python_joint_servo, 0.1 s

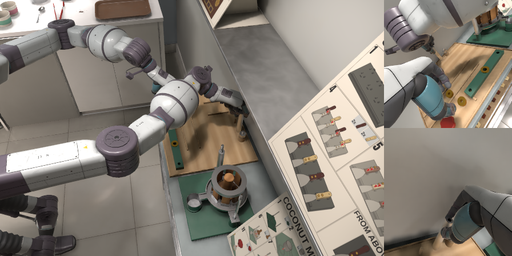R joints 114 -2 -95 49 30 -78 104, 1038 89 117, 40 -6 -92, 71 -61 35, 8, tips 21 37 153, 23 77 155, 8 54 93. L joints 95 57 -63 111 64 -67 27, 748 212 124, 0 0 -100, -90 43 0, 41, tips 21 -27 153, 30 -89 154, 5 -89 154. Torso joints 418. Base. Camera 633 -705 1027, 16 63 -76, 98 -22 2
right.servo_j([1.992, -0.028, -1.656, 0.857, 0.532, -1.361, 1.814])
right.gripper.move(0.008)
right.move_thumb(0.021, 0.037, 0.153)
right.move_index(0.023, 0.077, 0.155)
right.move_middle(0.008, 0.054, 0.093)
left.servo_j([1.664, 0.990, -1.102, 1.938, 1.124, -1.175, 0.469])
left.gripper.move(0.041)
left.move_thumb(0.021, -0.027, 0.153)
left.move_index(0.030, -0.089, 0.154)
left.move_middle(0.005, -0.089, 0.154)
torso.move(0.418)
base.move(0.000, 0.000, 0.000)

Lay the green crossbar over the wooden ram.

right.gripper.move(0.000)
right.move_thumb(0.022, 0.052, 0.150)
right.move_index(0.026, 0.065, 0.151)
right.move_middle(0.008, 0.054, 0.089)
left.servo_j([1.662, 0.978, -1.105, 1.944, 1.103, -1.183, 0.497])
